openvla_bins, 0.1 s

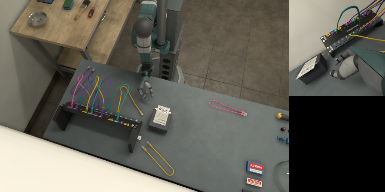R 32 7 1288, 52 85 1, -84 52 -14, 12, tips 15 28 124, 15 66 126, 7 44 74. Base. Camera 2090, -5 -38 -93

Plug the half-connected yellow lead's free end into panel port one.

128 128 128 128 128 128 32 128 128 128 128 128 128 128 128 128 142 128 128
